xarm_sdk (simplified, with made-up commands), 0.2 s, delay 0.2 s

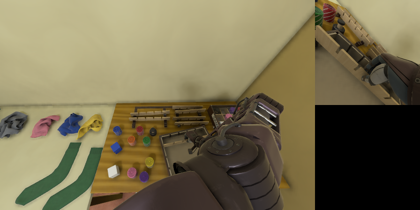R 233 -345 891, 5 2 -100, 96 -26 4, 1, tips 12 32 105, 20 46 105, 4 45 105, -9 36 47, -18 35 42. Base. Camera 114 -44 1587, 54 -32 -78, -52 -85 0
arm.set_servo_cartesian([232.6, -345.2, 890.9, 177.8, -1.9, 75.0])
arm.set_gripper_position(11)
arm.move_thumb(11.8, 31.6, 104.6)
arm.move_index(19.7, 45.7, 105.3)
arm.move_middle(4.4, 44.8, 105.4)
arm.move_ring(-8.7, 36.2, 47.1)
arm.move_little(-18.4, 34.8, 42.4)
base.move(0.0, 0.0, 0.0)

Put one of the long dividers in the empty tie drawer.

arm.set_servo_cartesian([233.7, -344.5, 867.4, 179.2, 0.4, 75.0])
arm.set_gripper_position(0)
arm.move_thumb(12.8, 46.1, 99.5)
arm.move_index(18.0, 39.1, 102.7)
arm.move_middle(4.3, 36.1, 101.0)
arm.move_ring(-9.0, 35.6, 47.0)
arm.move_little(-18.1, 34.8, 42.4)
base.move(-0.2, 0.1, 0.0)
